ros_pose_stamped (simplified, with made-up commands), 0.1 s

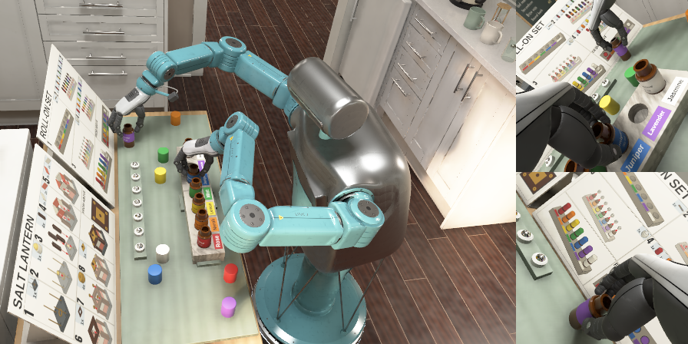R 658 -266 72, 6 2 -100, 94 34 6, 37, tips 15 21 124, 21 73 125, 4 74 125. L 486 -63 85, 6 -3 -100, -94 35 -7, 31, tips 15 -22 124, 21 -68 126, 4 -68 125. Base. Camera 641 880 996, -25 -69 -68, -97 22 13
right_pose: {position: {x: 0.6576, y: -0.2665, z: 0.0721}, orientation: {x: 0.573, y: 0.819, z: 0.026, w: 0.019}}
right_gripper: {position: 0.0374}
right_thumb: {thumb_x: 0.0149, thumb_y: 0.0208, thumb_z: 0.1245}
right_index: {index_x: 0.0212, index_y: 0.0727, index_z: 0.1253}
right_middle: {middle_x: 0.0039, middle_y: 0.0738, middle_z: 0.1249}
left_pose: {position: {x: 0.4865, y: -0.0632, z: 0.0852}, orientation: {x: -0.571, y: 0.820, z: -0.029, w: 0.019}}
left_gripper: {position: 0.0307}
left_thumb: {thumb_x: 0.0149, thumb_y: -0.0225, thumb_z: 0.1245}
left_index: {index_x: 0.0211, index_y: -0.0680, index_z: 0.1260}
left_middle: {middle_x: 0.0035, middle_y: -0.0684, middle_z: 0.1254}
base: {forward: 0.0000, left: 0.0000, turn_left: 0.000}

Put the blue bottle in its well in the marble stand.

right_pose: {position: {x: 0.6579, y: -0.2667, z: 0.0711}, orientation: {x: 0.573, y: 0.819, z: 0.026, w: 0.019}}
right_gripper: {position: 0.0304}
right_thumb: {thumb_x: 0.0149, thumb_y: 0.0248, thumb_z: 0.1244}
right_index: {index_x: 0.0212, index_y: 0.0677, index_z: 0.1253}
right_middle: {middle_x: 0.0039, middle_y: 0.0698, middle_z: 0.1249}
left_pose: {position: {x: 0.4875, y: -0.0628, z: 0.0916}, orientation: {x: -0.571, y: 0.820, z: -0.029, w: 0.019}}
left_gripper: {position: 0.0367}
left_thumb: {thumb_x: 0.0149, thumb_y: -0.0175, thumb_z: 0.1245}
left_index: {index_x: 0.0211, index_y: -0.0745, index_z: 0.1260}
left_middle: {middle_x: 0.0035, middle_y: -0.0739, middle_z: 0.1254}
base: {forward: -0.0001, left: -0.0001, turn_left: 0.000}
